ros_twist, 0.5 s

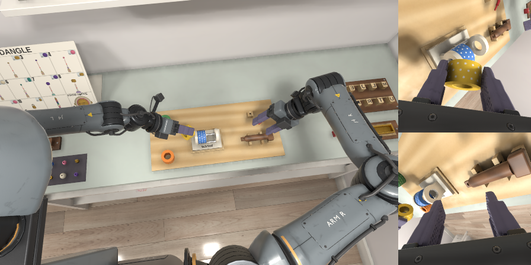R 454 -461 949, 0 56 -83, -42 -75 -51, 60. L 473 -178 949, 0 -73 -69, -52 -59 62, 48. Base. Camera 139 -192 1752, 37 -4 -93, -12 -99 -1

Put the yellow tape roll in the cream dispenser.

right_twist: {linear: {x: -0.010, y: -0.113, z: -0.019}, angular: {x: -0.21, y: 0.81, z: -1.34}}
right_gripper: {position: 0.060}
left_twist: {linear: {x: -0.008, y: -0.068, z: 0.016}, angular: {x: -0.07, y: -1.12, z: -1.00}}
left_gripper: {position: 0.038}
cmd_vel: {linear: {x: 0.000, y: 0.000}, angular: {z: 0.000}}
